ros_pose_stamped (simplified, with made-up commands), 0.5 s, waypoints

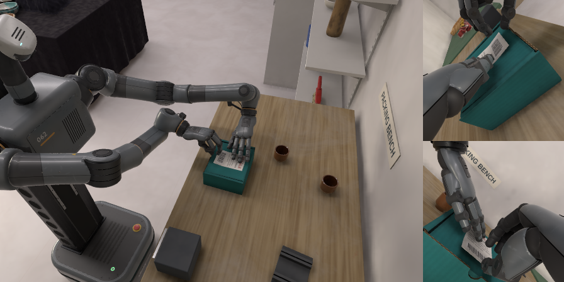R 554 249 107, 55 -11 -83, 84 6 54, 17, tips 17 30 123, 25 63 125, 6 63 124, -13 40 66. L 641 354 49, 15 -11 -98, -6 99 -12, 29, tips 57 -103 74, 33 -144 95, 6 -154 99, -22 -144 97. Base. Camera 804 -456 941, -24 65 -72, 94 34 0
right_pose: {position: {x: 0.5540, y: 0.2489, z: 0.1073}, orientation: {x: 0.667, y: 0.686, z: 0.159, w: 0.244}}
right_gripper: {position: 0.0166}
right_thumb: {thumb_x: 0.0169, thumb_y: 0.0299, thumb_z: 0.1232}
right_index: {index_x: 0.0249, index_y: 0.0629, index_z: 0.1245}
right_middle: {middle_x: 0.0056, middle_y: 0.0632, middle_z: 0.1241}
right_ring: {ring_x: -0.0131, ring_y: 0.0402, ring_z: 0.0664}
left_pose: {position: {x: 0.6411, y: 0.3541, z: 0.0491}, orientation: {x: -0.034, y: 0.995, z: -0.056, w: 0.075}}
left_gripper: {position: 0.0294}
left_thumb: {thumb_x: 0.0574, thumb_y: -0.1029, thumb_z: 0.0744}
left_index: {index_x: 0.0335, index_y: -0.1439, index_z: 0.0950}
left_middle: {middle_x: 0.0056, middle_y: -0.1538, middle_z: 0.0992}
left_ring: {ring_x: -0.0218, ring_y: -0.1439, ring_z: 0.0972}
base: {forward: 0.0000, left: 0.0000, turn_left: 0.000}

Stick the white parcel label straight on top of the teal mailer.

right_pose: {position: {x: 0.5521, y: 0.2491, z: 0.1064}, orientation: {x: 0.666, y: 0.687, z: 0.158, w: 0.243}}
right_thumb: {thumb_x: 0.0168, thumb_y: 0.0295, thumb_z: 0.1233}
right_index: {index_x: 0.0251, index_y: 0.0628, index_z: 0.1246}
right_middle: {middle_x: 0.0056, middle_y: 0.0622, middle_z: 0.1241}
right_ring: {ring_x: -0.0134, ring_y: 0.0401, ring_z: 0.0656}
left_pose: {position: {x: 0.6413, y: 0.3558, z: 0.0436}, orientation: {x: -0.033, y: 0.996, z: -0.042, w: 0.074}}
left_gripper: {position: 0.0147}
left_index: {index_x: 0.0330, index_y: -0.1404, index_z: 0.0989}
left_middle: {middle_x: 0.0056, middle_y: -0.1472, middle_z: 0.1077}
left_ring: {ring_x: -0.0220, ring_y: -0.1440, ring_z: 0.0971}
base: {forward: 0.0000, left: 0.0000, turn_left: -0.001}
